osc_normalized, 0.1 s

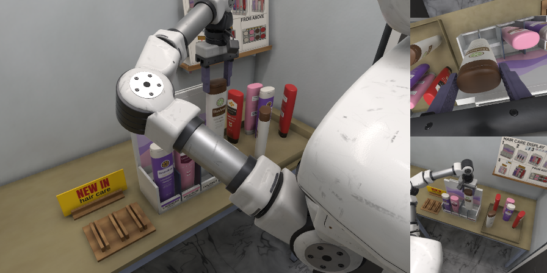R 670 -230 357, 1 -1 -100, 20 98 -1, 62. Base. Camera 181 352 701, 56 -61 -57, -74 -68 0

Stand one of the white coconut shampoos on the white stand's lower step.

[0.002, 0.055, 0.000, 0.000, 0.000, 0.000, -0.02, 0.000, 0.000, 0.000]
